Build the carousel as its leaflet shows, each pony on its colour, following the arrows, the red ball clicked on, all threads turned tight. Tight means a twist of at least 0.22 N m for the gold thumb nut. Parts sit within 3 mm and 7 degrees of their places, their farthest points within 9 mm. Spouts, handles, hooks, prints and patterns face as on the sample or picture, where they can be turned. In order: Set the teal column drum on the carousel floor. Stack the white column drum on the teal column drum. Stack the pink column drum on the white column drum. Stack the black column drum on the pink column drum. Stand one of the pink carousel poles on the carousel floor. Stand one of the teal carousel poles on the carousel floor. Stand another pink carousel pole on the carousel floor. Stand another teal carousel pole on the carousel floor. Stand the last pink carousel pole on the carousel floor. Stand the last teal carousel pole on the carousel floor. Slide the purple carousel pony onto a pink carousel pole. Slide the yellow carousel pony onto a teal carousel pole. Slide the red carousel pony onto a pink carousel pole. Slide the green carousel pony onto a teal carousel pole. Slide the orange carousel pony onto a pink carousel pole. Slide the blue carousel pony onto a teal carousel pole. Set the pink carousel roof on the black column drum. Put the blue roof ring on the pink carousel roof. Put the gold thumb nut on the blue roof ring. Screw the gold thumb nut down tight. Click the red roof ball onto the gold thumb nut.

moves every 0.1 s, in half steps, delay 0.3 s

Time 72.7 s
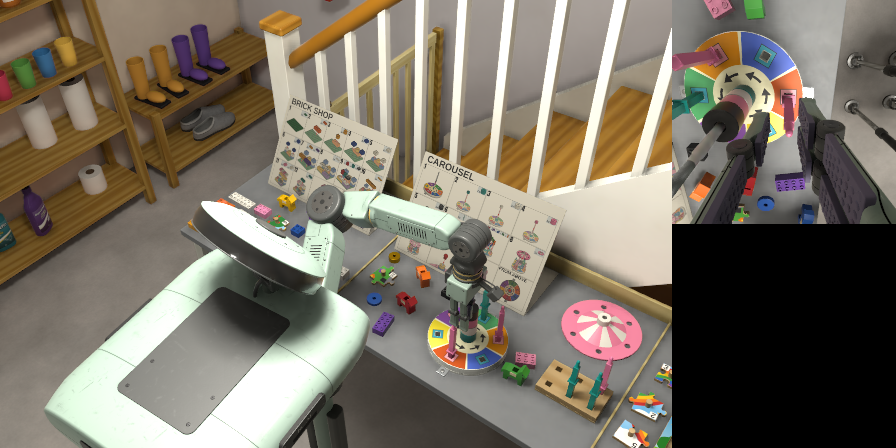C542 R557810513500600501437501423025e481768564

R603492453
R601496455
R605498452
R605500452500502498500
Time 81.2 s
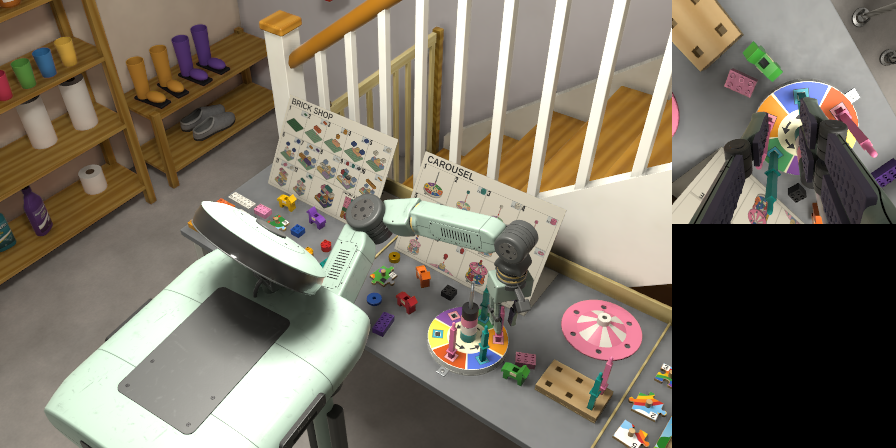C542 R576810511499600500401499485030e505773557

R576496472502538498500
R576496472500536498500
R576498470500536498500
R580500470502538498500
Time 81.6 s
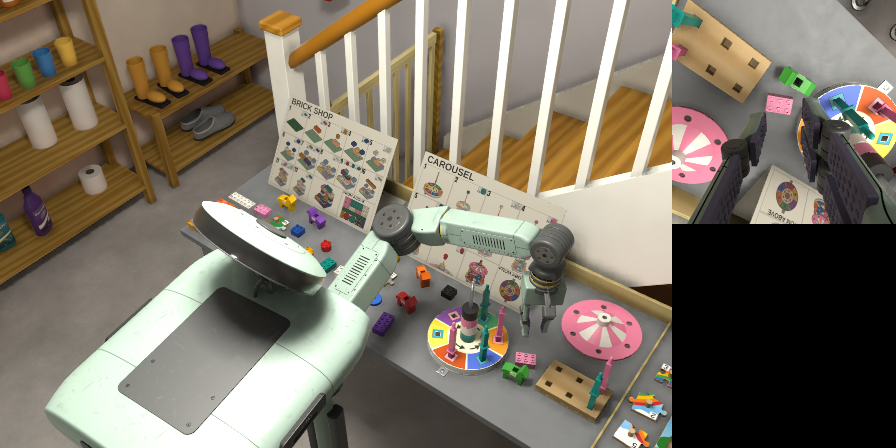C542 R592808504499600500401499512030e520773546

R580500470502538498500
R578502470500538498500
R576506470500536498500
R570512474502532498500
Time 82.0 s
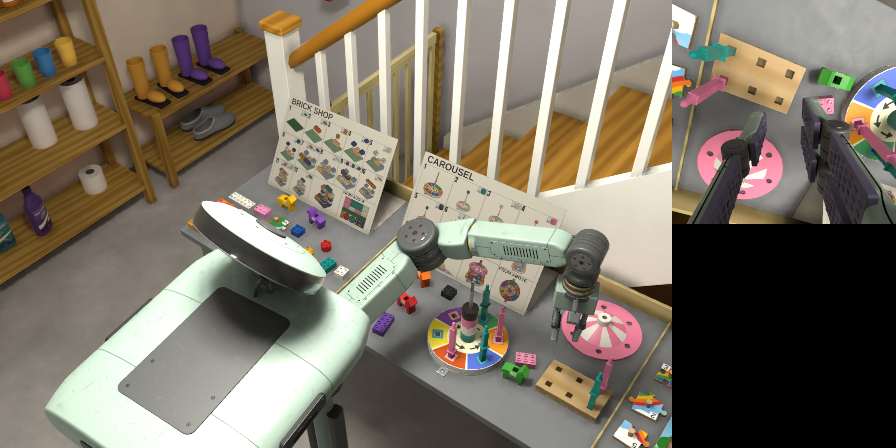C542 R608807498499600500408499538030e532774532

R565516477502528498500
R544520485502518498500
R527520491
R512514498500502498500
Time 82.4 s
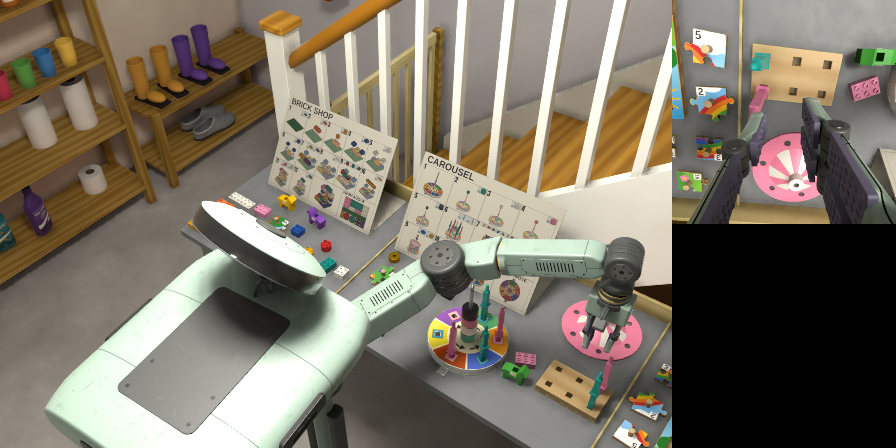C542 R625809492499600500421499562030e542776514

R504506501
hold
hold
R502510500
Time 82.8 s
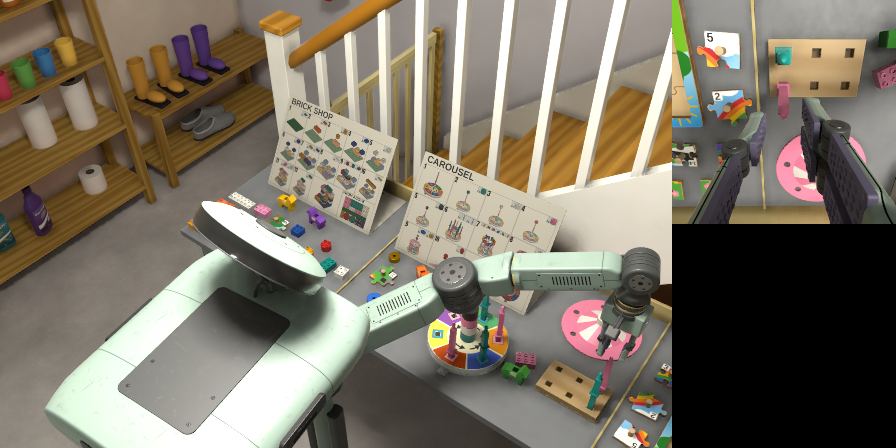C542 R628812490499600500424499565030e544778510

R502522500
R500542500
R500556500502500498500
R500562500
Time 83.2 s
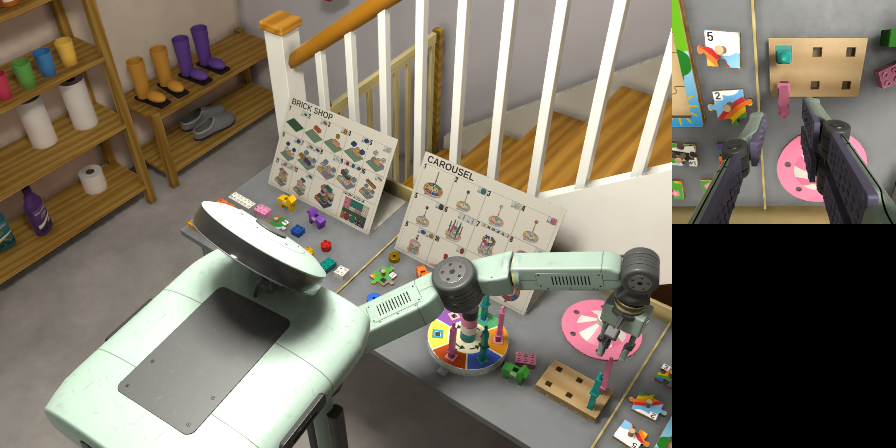C542 R628813490500600500424500564030e544779511

R500556502500500500492
R500542500
R500526500
R500512500
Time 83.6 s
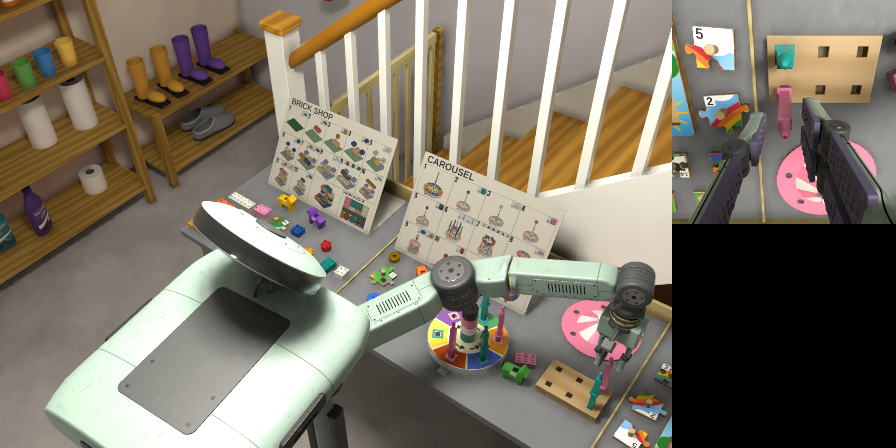C542 R628824490501600501424500565030e544784517

hold
hold
R500500500500500500478
hold
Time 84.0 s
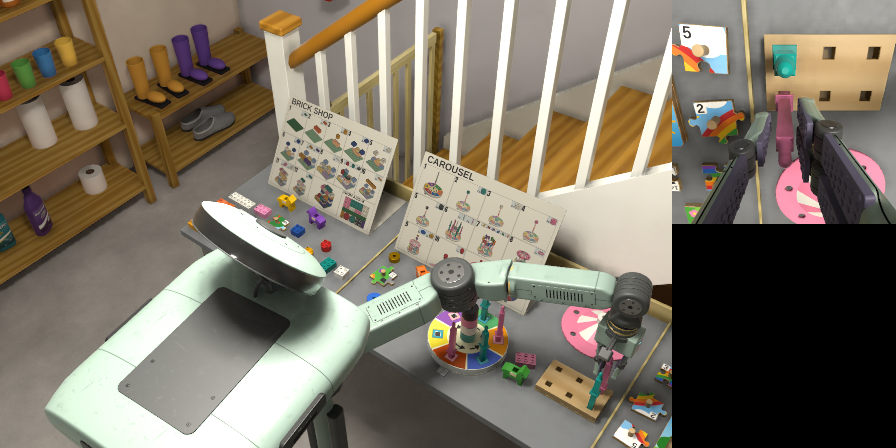C542 R628829491500600500424500564022e544786518

hold
hold
hold
hold
hold
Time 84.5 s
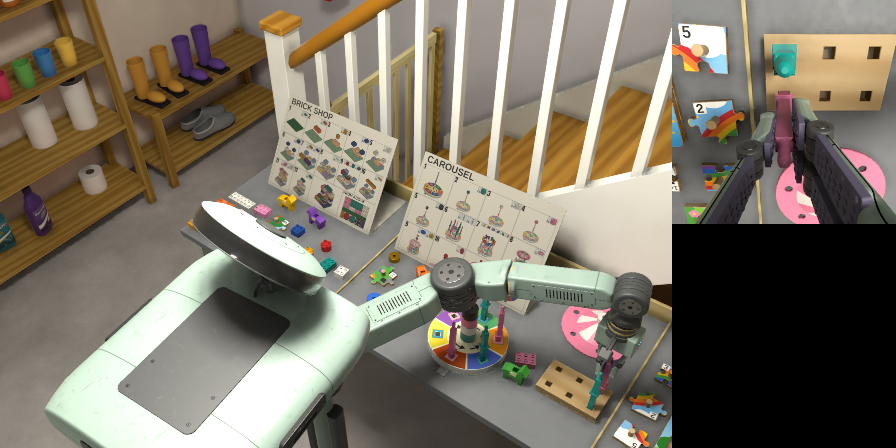C542 R628829491500600500424500564012e544786518

hold
hold
hold
R500486500
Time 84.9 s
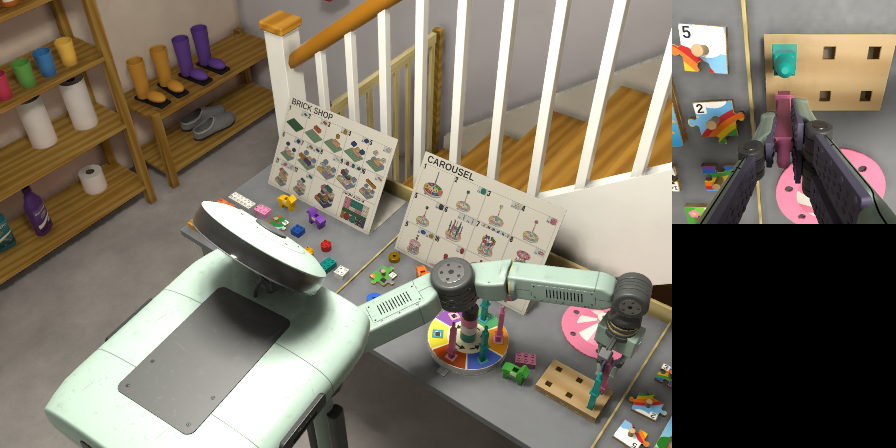C542 R628829491500600500424500564011e544786518

R500470500
R500444498
R498426500500502500500
R493406506500508500500
R486400511500510500500
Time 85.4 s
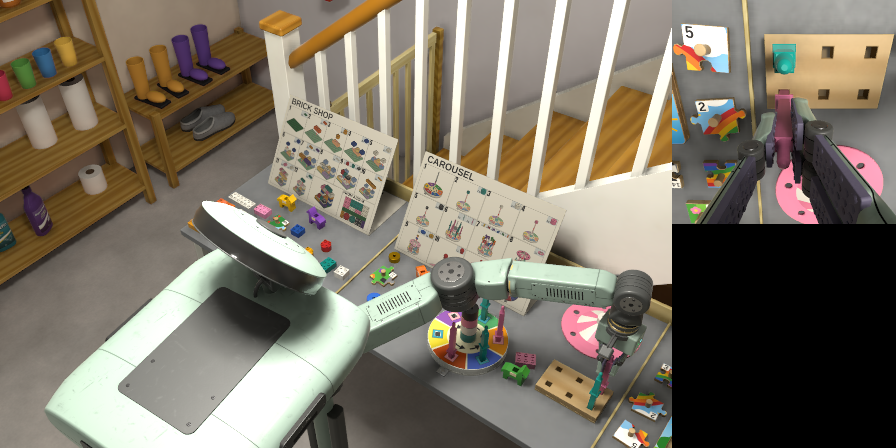C542 R628825491500600500424500564011e544783516

R475400519500512500500
R464410526502512500500
R453422538502512500500
R442436546500510500500
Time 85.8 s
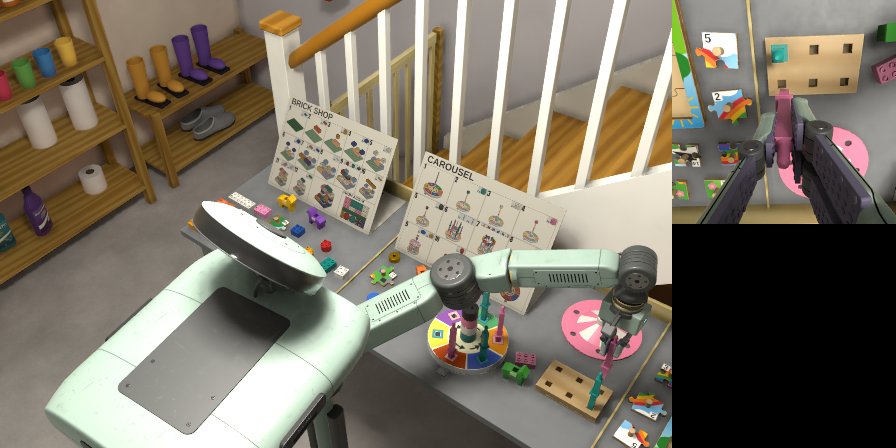C542 R626806492501600500427500568011e542773512

R428450557498510502500
R419464563498512502500
R413480567498512502500
R410490569500512502500
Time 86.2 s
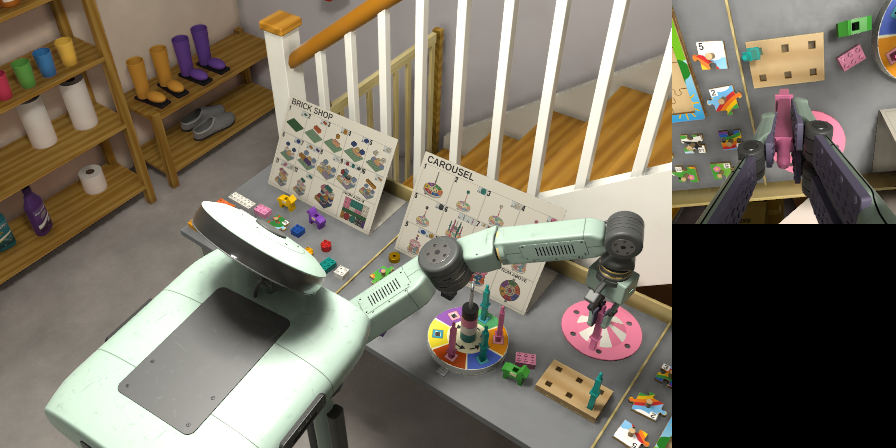C542 R616790500501600501433500574011e534766523

R412498569498512502500
R410502569498514502500
R410502571498514502500
R410502571500512502500
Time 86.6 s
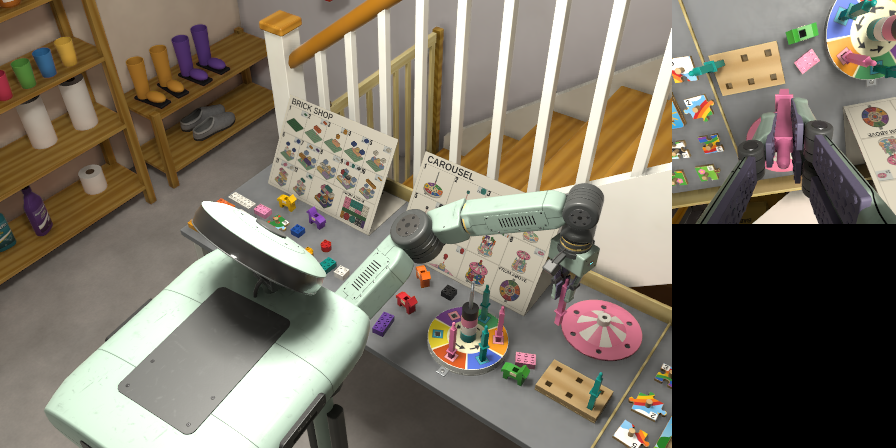C542 R598786514501600501440500580011e518765543

R412504569500512502500e411508557
R412510569500512502500e404504550
R413522567498512502500e396494541
R419534565498512502500e400506539
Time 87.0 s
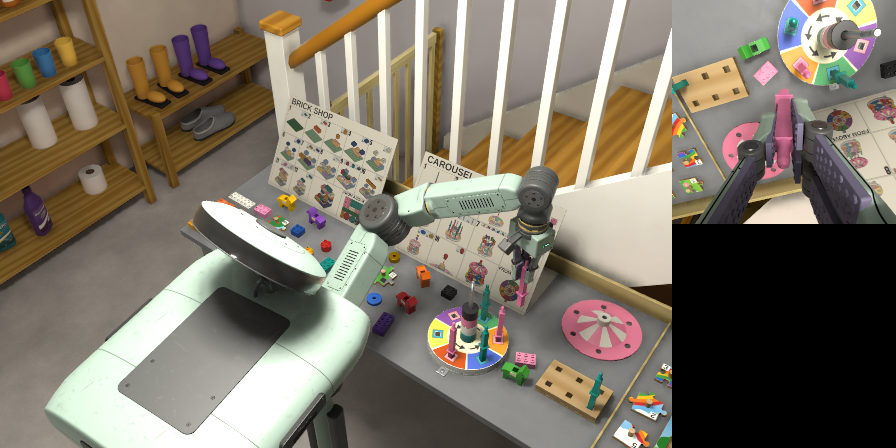C542 R579787529501600501448500585011e501767557

R431546555500512502500e415522534
R440560547500512502500e417518525
R451578539500512500500e425524521
R461590530498510500500e442542524
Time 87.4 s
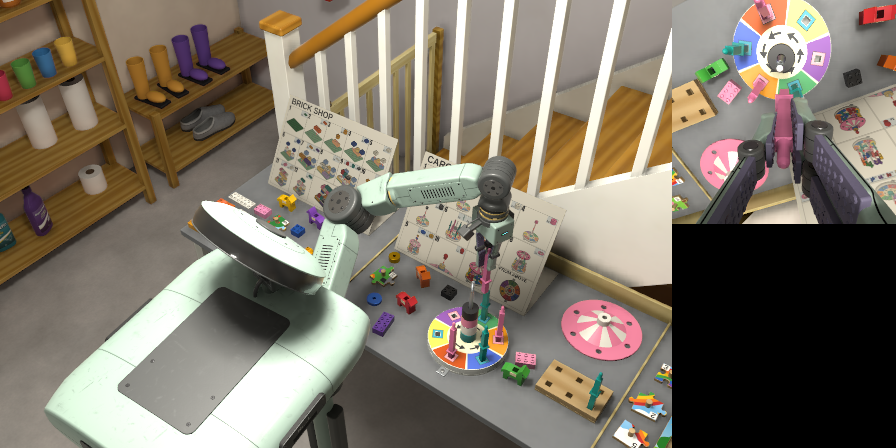C542 R562792542501600501455500589011e481769565

R474596522498510500500
R484592513500508500500
R493568506
R496542503500502500500e488506502
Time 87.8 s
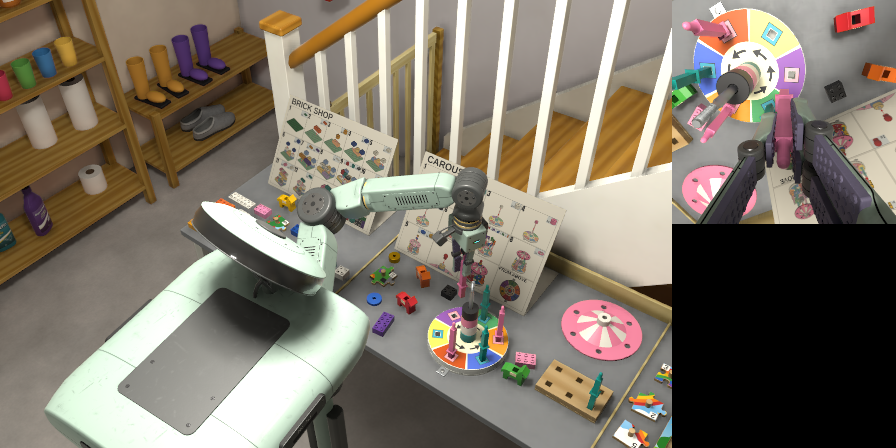C542 R552808550501600500463500593011e468777570

R500520500e493490497
hold
R500500500
hold
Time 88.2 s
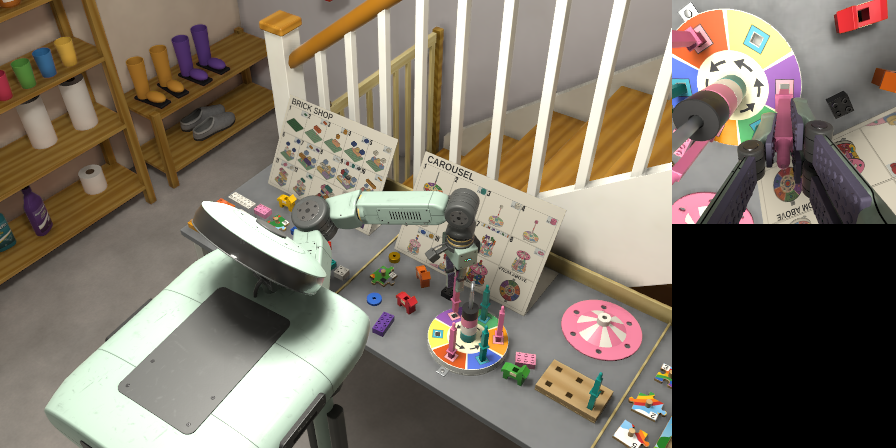C542 R551821551501600500466500594011e465780571

hold
hold
R500508500500500502500
R500518500
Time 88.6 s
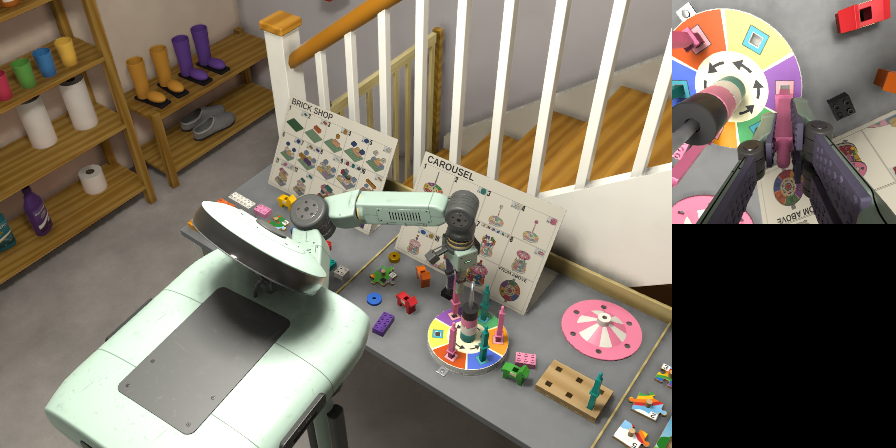C542 R551821551501600500466500594011e465780571

R500526502
R500528502
R498528500
R500526500
R500524500
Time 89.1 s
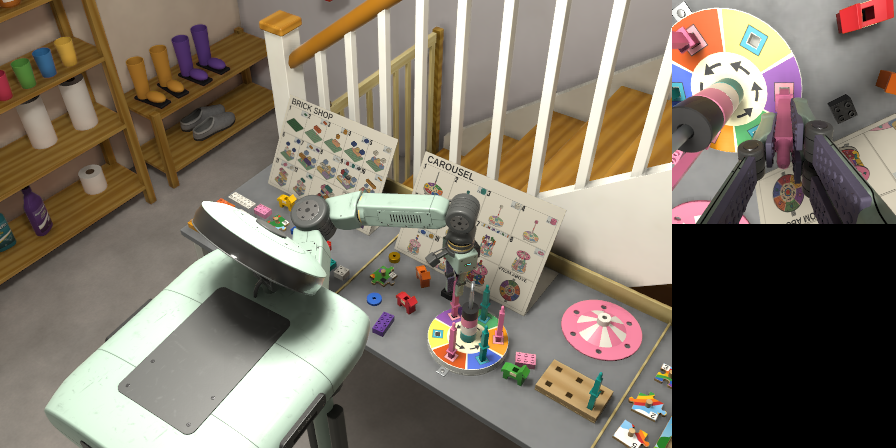C542 R551825551500600500466500594011e465782572

R500520500
R500514500
hold
hold
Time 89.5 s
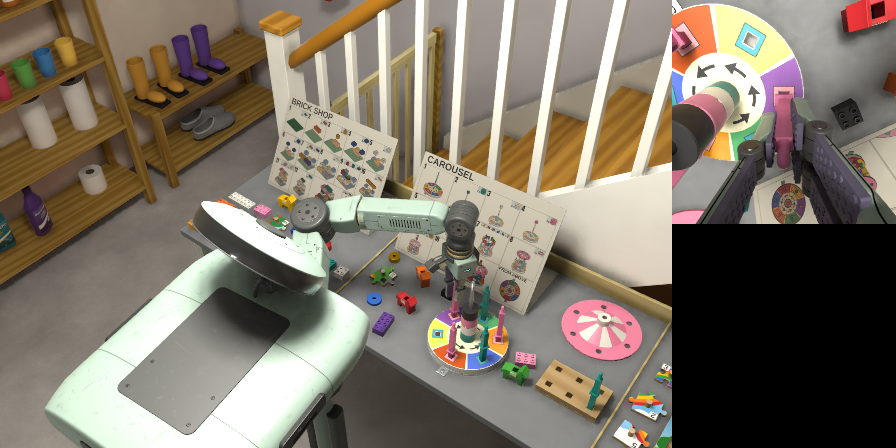C542 R551830551500600500466500594011e464784572

R500508500
R500502500498500500513
hold
hold
hold
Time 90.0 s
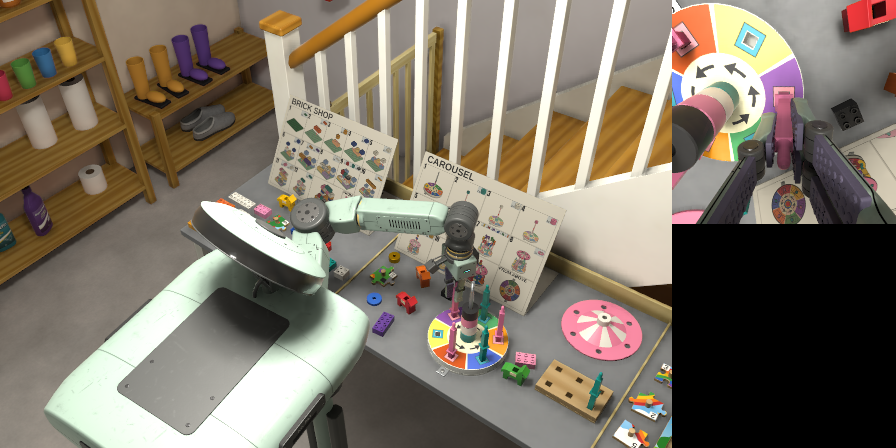C542 R551830551500600500466500594011e464784572

hold
hold
R500486500
R500470500
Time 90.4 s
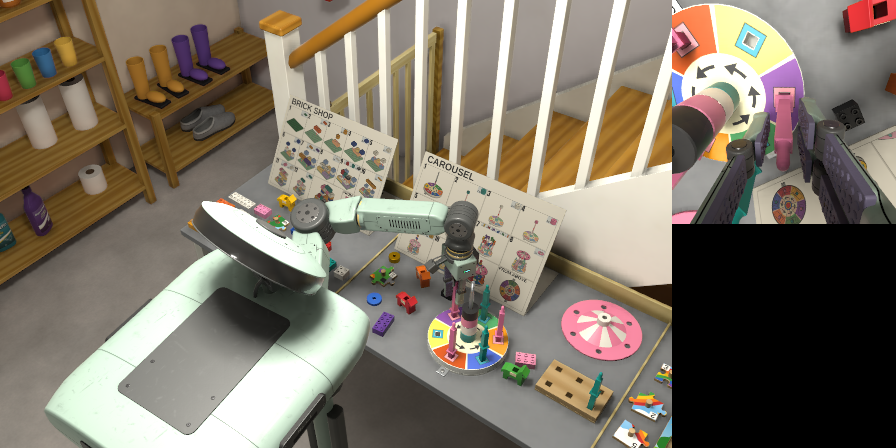C542 R551830551500600499466501594024e464784572

R500444500
R502422500
R509410496500496500500
R520416488500494502506
R542432477500490502500
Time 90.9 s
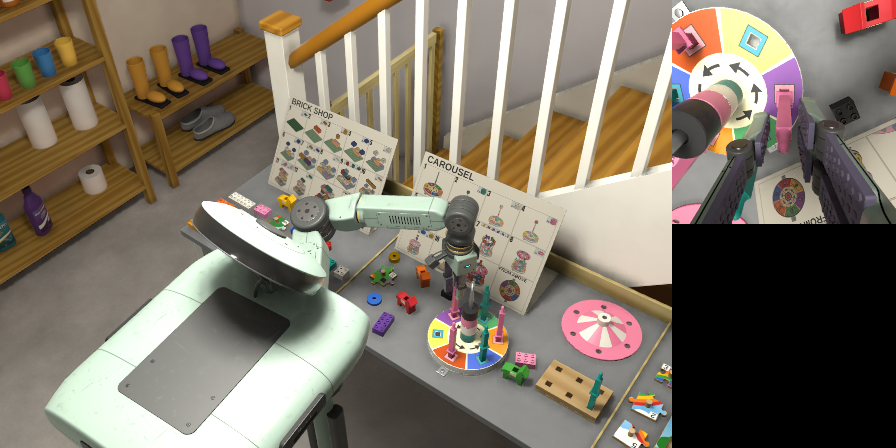C542 R551822551500600499466501594024e465779571

R563448467502488500500
R581468457502486500500
R592484451500484500500
R597496446500484498500
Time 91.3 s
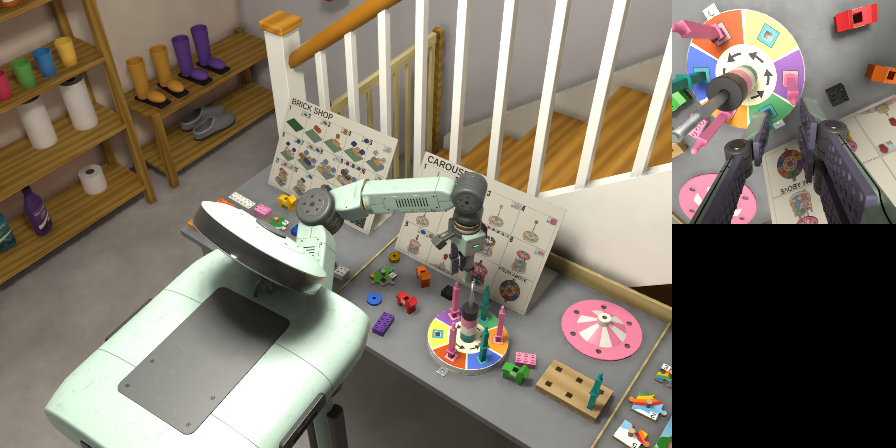C542 R557805548500600500460500592030e475770567

R595502444500484498500
R592506439502484498500
R589508435502484498500
R584508430500484498500
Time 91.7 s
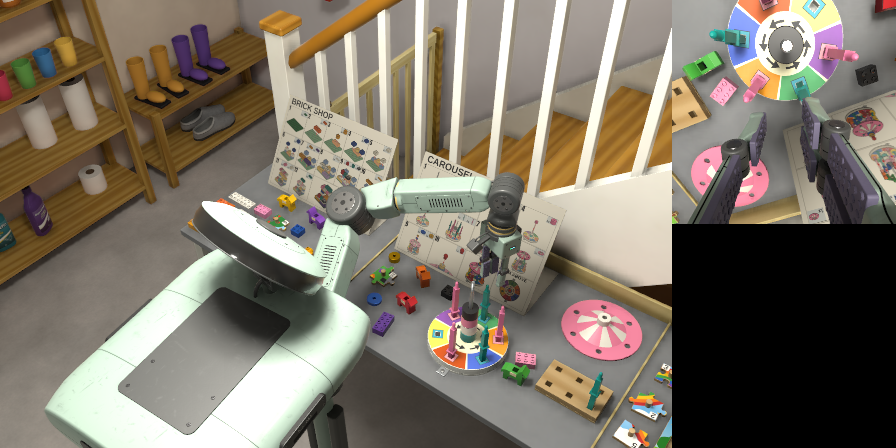C542 R576802537500600500451500587030e495767559

R577506425500484498500e576494442
R571506418502484500500
R568506413502484498500
R563508408500484498500
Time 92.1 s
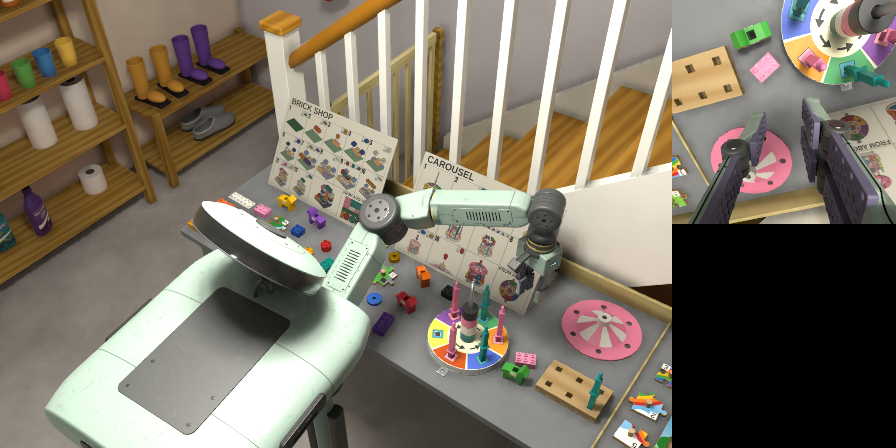C542 R594803523500600499441500581030e513766548

R555508409500484498500
R554510403500484500500
R552514404500486498500
R547522411500488498500
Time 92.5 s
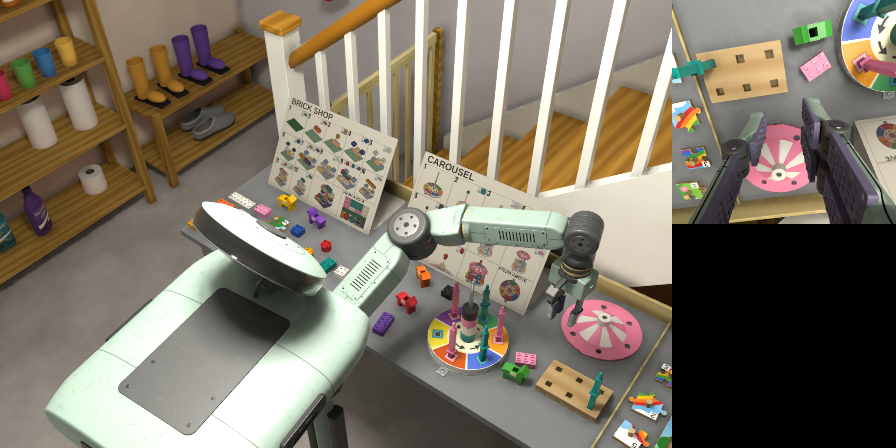C542 R607804505499600500432500573030e527766533

R538528427502490498500
R526530448502492500500
R513526475
R505516493
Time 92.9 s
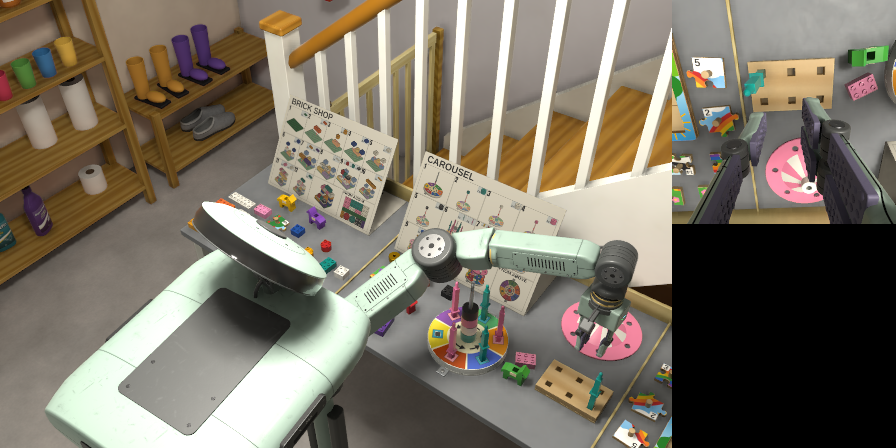C542 R617808486499600500425500566030e538769518

hold
hold
hold
R500508500498500498500
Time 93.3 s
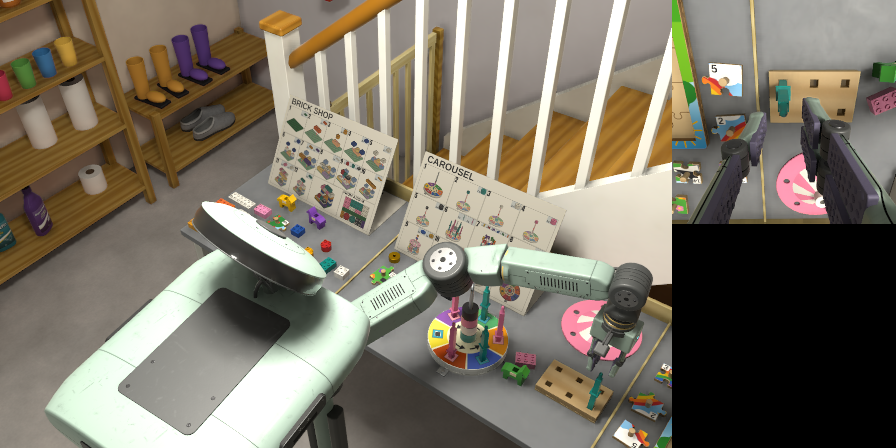C542 R620812481499600501423499564030e540771516

R500522498
R498542500
R498556500
R500562500
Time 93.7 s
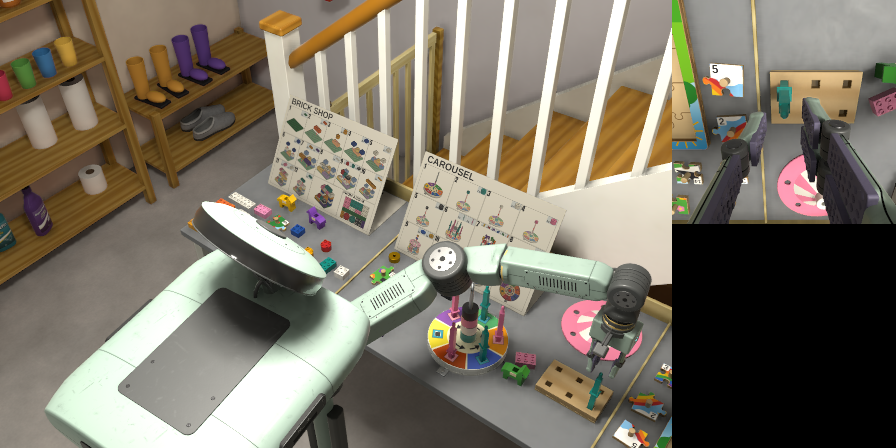C542 R620815481500600500423500564030e539772517

R500556500500500500492
R500544500
R500526500
R500510498
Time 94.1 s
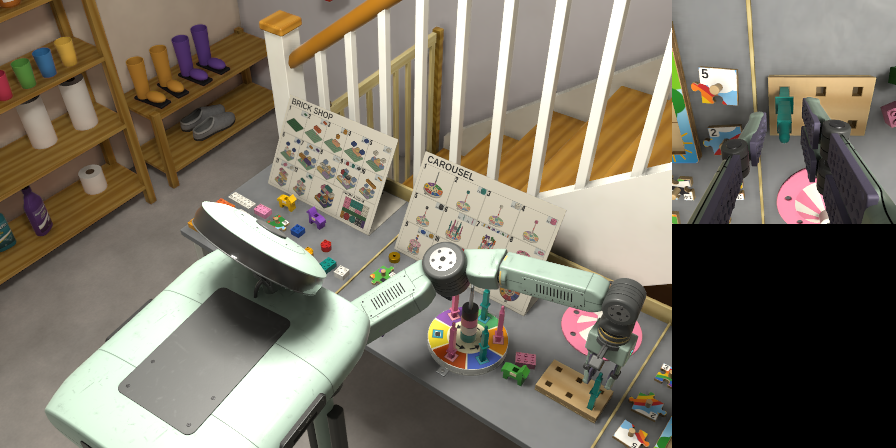C542 R620826481500600500424500564030e540777521

R500504500
hold
R500500500500500500478
hold
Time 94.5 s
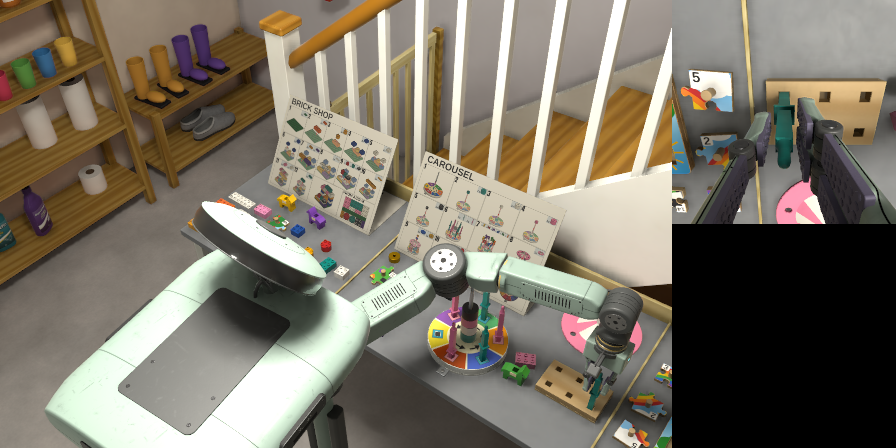C542 R620829481500600500424500564022e540778522

hold
hold
hold
hold
hold
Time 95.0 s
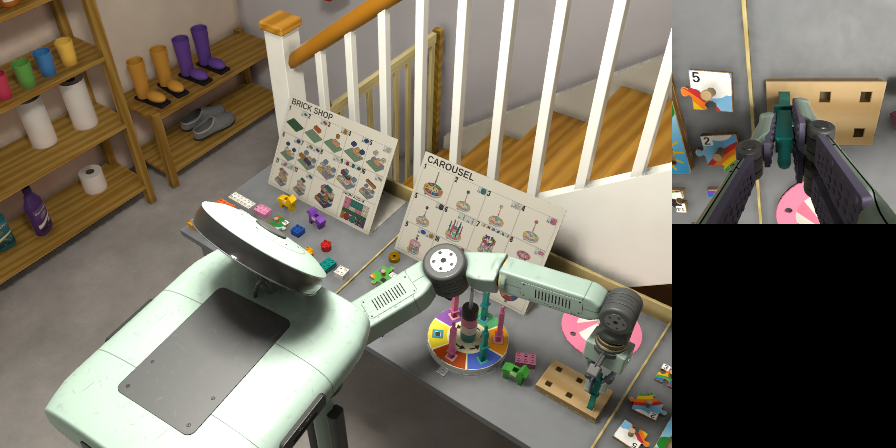C542 R620829481500600500423500564012e540778522

hold
hold
hold
R500488500
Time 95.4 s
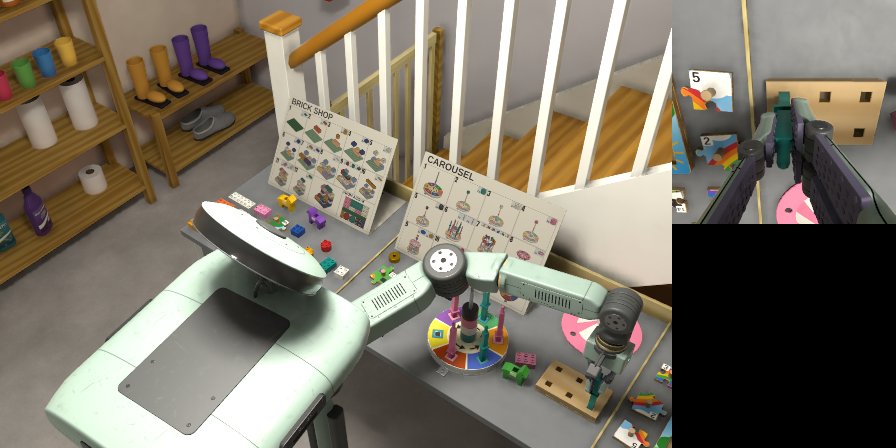C542 R620829481500600500424500564011e540778522

R500472500
R498446500
R494428501500498500500
R483412506500494500500
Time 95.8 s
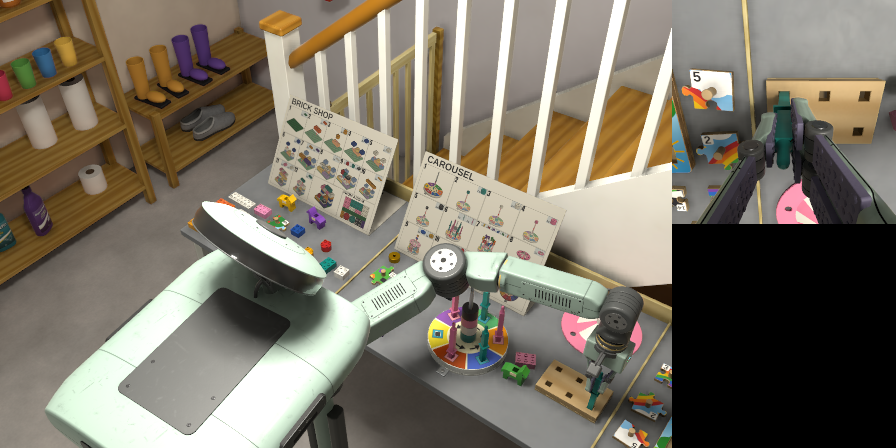C542 R620827481500600500423500564011e540777521

R469406510500490500500
R454412515500488500500
R437426519500488500500e454448536
R422446526500488502500e442456555
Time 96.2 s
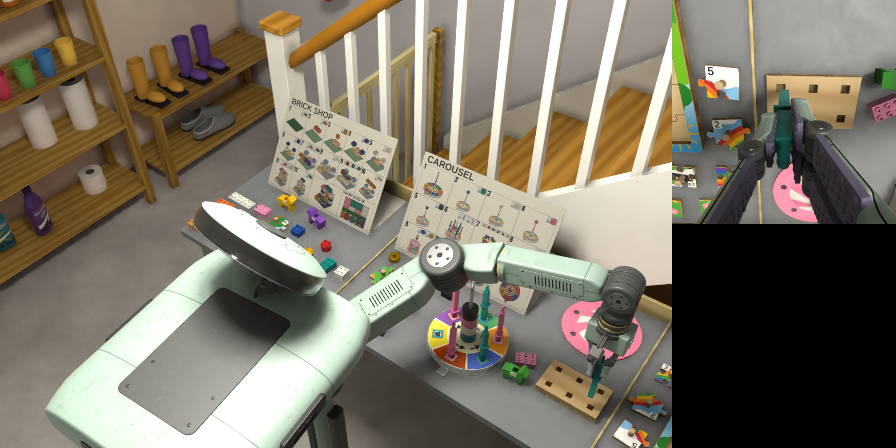C542 R616810482501600500421501561011e537769520

R408458531500488502500e441480569
R403474534498488502500e439494573
R399484537498486502500e429492574
R396486541501486504500
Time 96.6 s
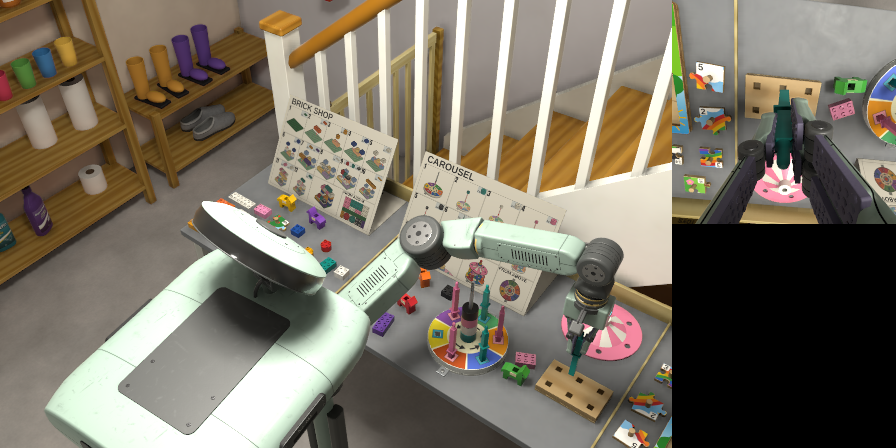C542 R598796487502600500415501553011e526761531

R397488547501486504500e426502568
R405488554498488502500e432520567
R409488563498488502500e425520562
R412488571500486502500
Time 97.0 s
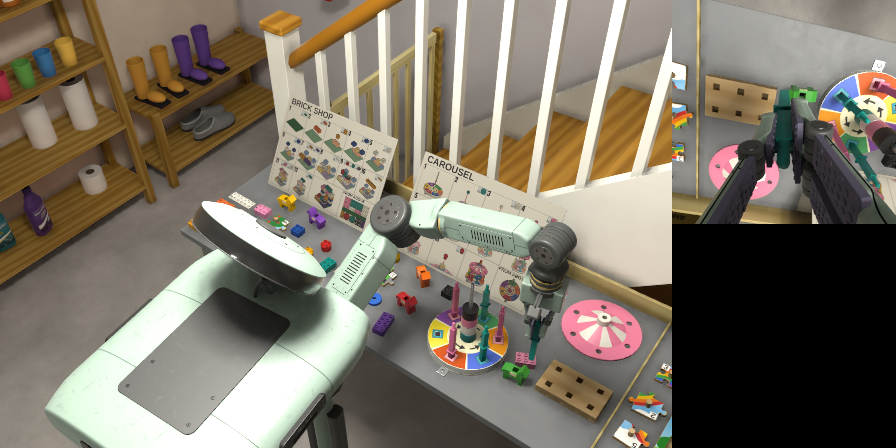C542 R580793495501600501411501546011e510760546

R419488574500486502500
R422488579500488502500e404500538
R429490582498488502500e404500532
R434502579498488502500
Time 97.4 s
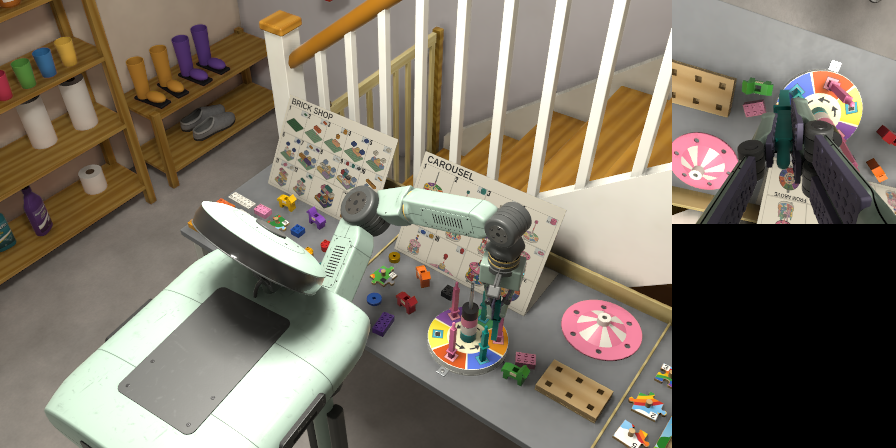C542 R562791509501600500407501537011e493763558

R440518575500488502500
R448538568500488502500
R458554555500488502500
R466576544500488500500e443542520
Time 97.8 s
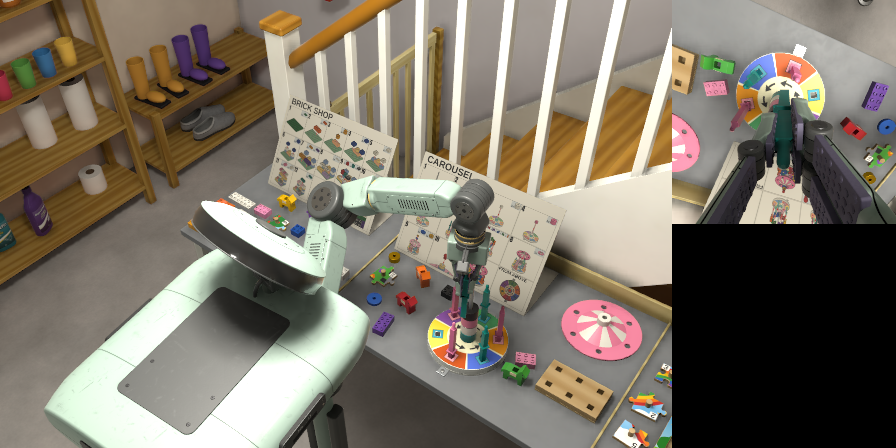C542 R546792527501600500404501528011e474765565

R476590531502490500500e438520508
R482598520500490500500e448516504
R490590512500492500500
R497568505
